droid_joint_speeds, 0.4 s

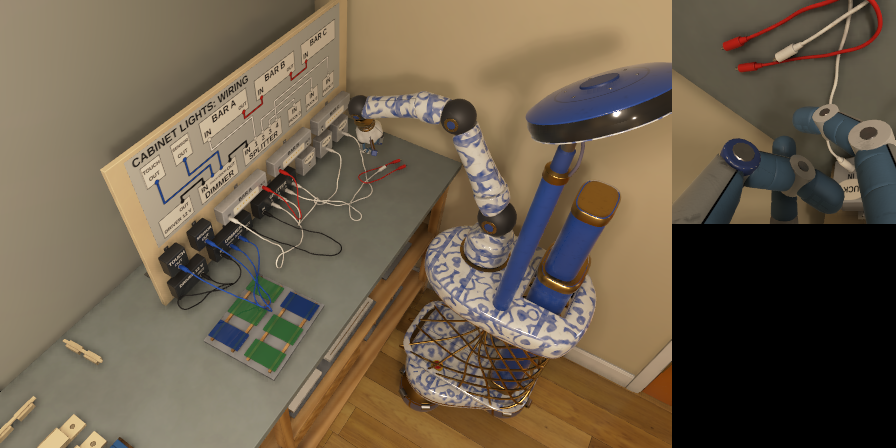R joints 3 26 3 87 -29 69 -2, 552 -108 137, -1 -43 -90, 97 20 -10, 23, tips 0 28 102, 13 8 147, -13 8 147. Torso joints 477. Base. Camera -148 1131 1360, 38 -54 -76, -82 -57 0

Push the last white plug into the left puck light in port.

[0.05, 0.14, 0.16, -0.05, -0.23, 0.17, -1.15, 0.83, 0.000, 0.000, 0.000, 0.000, 0.000, 0.000, 0.000, 0.000, 0.000, 0.000, 0.000, 0.000, 0.000]
